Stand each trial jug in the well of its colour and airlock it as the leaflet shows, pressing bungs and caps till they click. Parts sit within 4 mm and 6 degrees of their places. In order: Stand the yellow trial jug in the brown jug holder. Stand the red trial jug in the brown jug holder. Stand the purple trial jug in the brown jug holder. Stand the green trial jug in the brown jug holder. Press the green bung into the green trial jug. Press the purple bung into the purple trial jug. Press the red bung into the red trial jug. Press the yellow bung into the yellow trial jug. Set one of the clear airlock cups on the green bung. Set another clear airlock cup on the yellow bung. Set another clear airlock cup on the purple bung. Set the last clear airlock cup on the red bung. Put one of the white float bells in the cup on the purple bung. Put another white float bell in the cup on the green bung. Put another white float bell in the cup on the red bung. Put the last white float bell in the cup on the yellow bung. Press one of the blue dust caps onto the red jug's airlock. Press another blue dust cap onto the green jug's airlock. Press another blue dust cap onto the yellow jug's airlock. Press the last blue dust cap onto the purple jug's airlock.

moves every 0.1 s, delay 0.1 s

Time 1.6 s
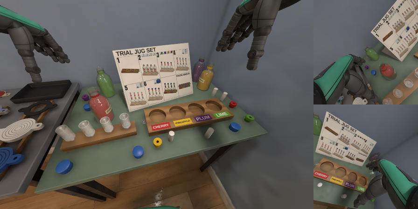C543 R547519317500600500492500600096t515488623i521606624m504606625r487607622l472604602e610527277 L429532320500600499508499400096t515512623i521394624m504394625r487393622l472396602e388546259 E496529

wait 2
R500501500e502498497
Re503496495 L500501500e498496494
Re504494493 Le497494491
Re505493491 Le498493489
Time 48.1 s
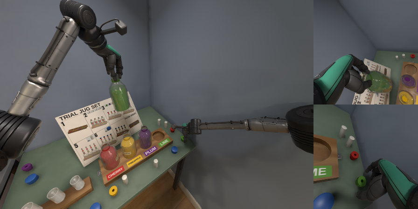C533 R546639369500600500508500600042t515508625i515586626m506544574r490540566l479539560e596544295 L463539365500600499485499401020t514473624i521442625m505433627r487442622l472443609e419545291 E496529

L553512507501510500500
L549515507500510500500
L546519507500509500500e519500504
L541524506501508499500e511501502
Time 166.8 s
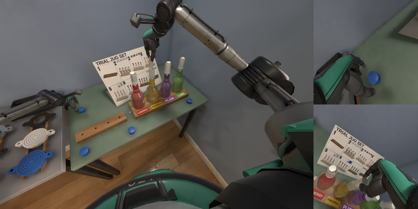C551 R493562375500600504450497586008t516529624i517560625m506545563r489543556l478542551e575547315 L375635352500600500550500413047t515496624i515411625m506457574r490460566l479460559e386553252 E486548

R501516500
R500518500
R500518500
R500516500
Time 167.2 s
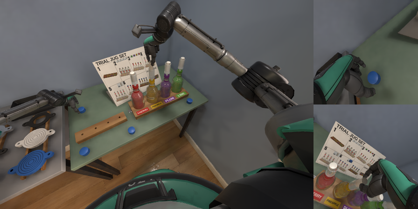C551 R493568375500600504450497587008t516529624i517560625m506545563r489543556l478542551e576550314 L375635352500600500550500413047t515496624i515411625m506457574r490460566l479460559e386553252 E486548

R500511500
R500508499
hold
hold
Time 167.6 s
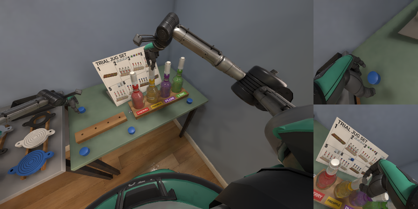C551 R493574376500600504450497587008t516529624i517560625m506545563r489543556l478542551e576552313 L375635352500600500550500413047t515496624i515411625m506457574r490460566l479460559e386553252 E486548

hold
R501502500t500508498i500493498 L504510501t500495500i500506500
R501503500t500499500i500499500 L507519501t500489500i500511500
Ri500501500 L506517501t500489500i500512500
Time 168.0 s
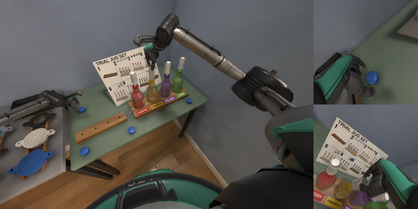C551 R493574376500600504450496587009t516528624i516561625m506545563r489543556l478542551e577552313 L377639353500600500550500413039t515491625i515417625m506457574r490460566l479460559e388555254 E486548

R502501499499501499500t500498500i500501500 L502508501t500490500i500512500
R509494495499504499500t500498500i500502500 Lt500491500i500511500
R518487491500508500500t500497500i500502500 Lt500491500i500505500
R530487486500513501500t500492500i500511500m500499504r500498503l501498502 Lt500502500
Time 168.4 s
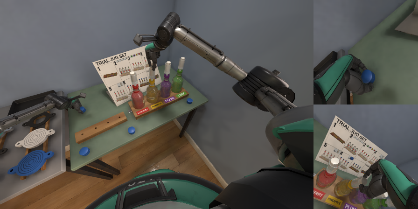C551 R496572374501600504454497589013t516526624i516563625m506545563r489543556l478542551e578552313 L377642353500600500550500413023t515481625i515429626m506457574r490460566l479460559e389556254 E486548

R540494482499517500500t500487500i500517499m500499506r501497504l500499502 L502497500t501493498i502511497m500500499r500499498l500500499
R544502483499519500500t499484500i500521499m500500506r500498507l500499504e532497484 L508487500500501500500t502482495i503522493m500500497r500500497l500500497
R544509486499519500500t499484500i499517500m500500506l500499503 L516475501500503500500t502473492i503526491r500500497
R543520490499519500500t499490500i499509500m500500505r500499503l501498504 L528467503500506500500m500500497r500500497l501500498
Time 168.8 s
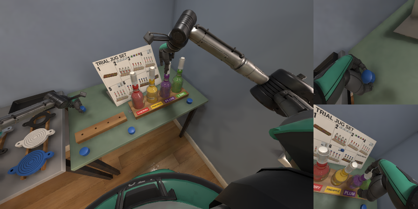C551 R514572367501600503480497598042t515509624i516587625m506544570r490540563l478540555e592551306 L381637353500600500548500412021t515480624i515432624m507457572r490460563l479460557e387554253 E486548

R541530494498518500500m500499504r500500502l501499503 L538464503500508500500t502472492i504526491m500500497r500500497l501499498
R537539498499516500500t500499500r500500502l501499503 L543462504500509499500i505527491m500500497r500500497l501499498e495485499
R534544500499515500500 L543462504500509499500m500500497r500500497l500500498e497485503
R532547501499514500500r500500501l500500502 L544463504499510500500m500500497r500500497l500500498e499486505
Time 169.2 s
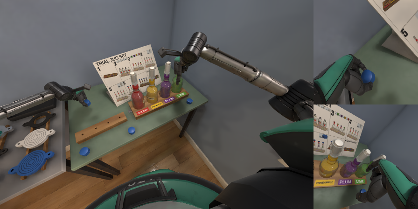C551 R529585366501600502502498600048t515504624i515590625m506543574r490540565l479539558e600553299 L395623355500600501538501408020t515479624i516431625m507457568r491460560l479459555e385550252 E486548

R532547503499514500500r500500501 L544463503499510500500e501488507
R531547505500514500500 L544462504499509500500m500500497r499499498l500499498e502488507
R531546507500514500500 L543462504500509500500e504489510
R532547509500514500500 L543463504500510499500e506489513
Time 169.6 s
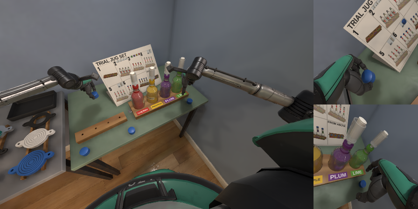C551 R542605368501600501523499597047t515504624i515590625m506543574r490540566l478539560e606556293 L414607356500600501525501403020t514479624i517431625m507456565r490459557l479459552e385544254 E486548

R532545511500514500500 L543462504500509499500t504473492m500499499r500499499l500499499e508488515
R531545512500513500500 L544462504499509500500e509488515
R529544512500513500500 L543463503499509500500e511488517
R523539511500510500500 L543463503500509500500m500499499r500498499e513487518
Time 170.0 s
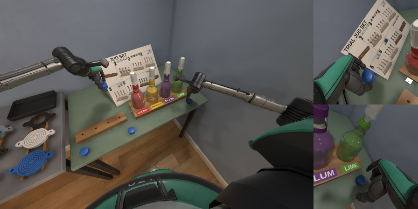C551 R557627373500600500544500590047t515504624i515590625m506543574r490540566l478539560e605561291 L434589358500600500510500401021t515479624i517431625m507456563r490458556l478458551e389538262 E486548

R516530508500507500500 L543462504500509500500e514486518
R508517504 L543462504500510500500e517485520
R502506501501501500500 L543464503500510499500
L546468504500510499500
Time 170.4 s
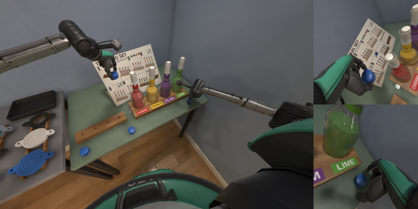C551 R562635375500600500550500587047t515504624i515590625m506543574r490540566l478539560e603564291 L453573360500600501496501400021t515479624i517431625m507455563r490457556l478458551e396532270 E486548

L546477504500510500500
R500499500 L541490503500508500500
L530502502500506500500
L516504501500504500500t505473492
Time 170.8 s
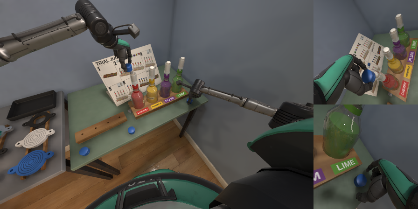C551 R561635376500600500550500587047t515504624i515590625m506543574r490540566l478539560e603564291 L470568362500600500484500401021t515479624i517431625m507455563r490457556l478458551e405530277 E486548

L505502500
hold
L499500500
hold
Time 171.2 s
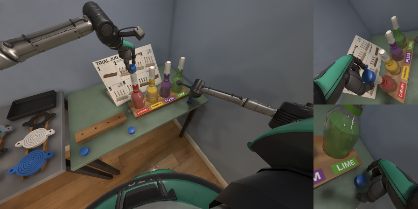C551 R562635376500600500550500587047t515504624i515590625m506543574r490540566l478539560e603564291 L471568362500600500482500402021t518479624i517431625m507455563r490457556l478458551e406530278 E486548

L500502501t501473492
L499504502
L499505503e501499500
L499505502
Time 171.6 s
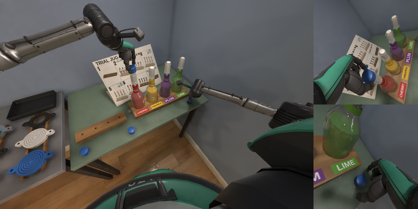C551 R562635376500600500550500587047t515504624i515590625m506543574r490540566l478539560e603564291 L471570363500600500482500402021t518479624i517431625m507455563r490457556l478458551e406531278 E486548

L500505500
L500506499
L500505500
L500505500
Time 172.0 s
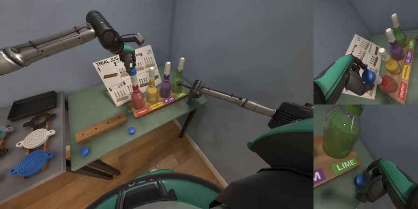C551 R561636376500600500550500587047t515504624i515590625m506543574r490540566l478539560e603564291 L471573363500600500482500402021t518479624i517431625m507455563r490457556l478458551e406532278 E486548

L500506500
L500506500
L500506500
L500505499
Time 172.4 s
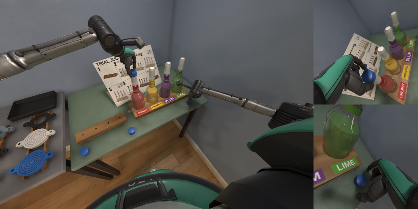C551 R561636376500600500550500587047t515504624i515590625m506543574r490540566l478539560e603564291 L471575363500600500482500402021t518479624i517431625m507455563r490457556l478458551e406533278 E486548

L500505499
L500506500
hold
L500500500500500500500
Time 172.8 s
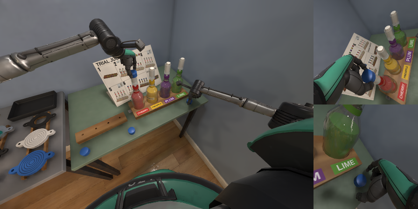C551 R561636376500600500550500587047t515504624i515590625m506543574r490540566l478539560e603564291 L471577363500600501482501402021t518479624i517431625m507455563r490457556l478458551e406534278 E486548

Lt500473492
hold
hold
hold
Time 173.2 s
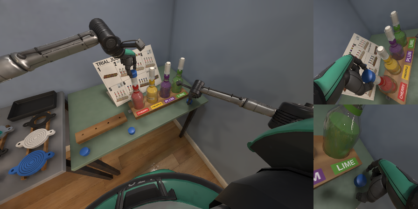C551 R561636376500600500550500587047t515504624i515590625m506543574r490540566l478539560e603564291 L471576363500600501482501402021t517479624i517431625m507455563r490457556l478458551e406534278 E486548

hold
R500509503t500504500i500495500 Lt501481495i501520494
R501517506t500510500i500490500 L500501500t500494499i500506499
R500515504t500512500i500486500 Lt500501500i500499500
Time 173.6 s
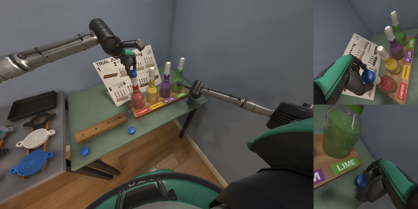C551 R562639377500600500550500587041t515508624i515584625m506543574r490540566l478539560e601566291 L471576363500600501482501402022t516480624i517431625m507455563r490457556l478458551e406534278 E486548

R500507501t500511500i500487500 Lt500501500i501499500
R500503500t500510500i500488500 Lt501501500i501499500
Rt500509500i500496500 L499499499t500502500i500498500
Rt500497500i500501500 L497487496t500506500i500494500m500501502r500501502l500501501
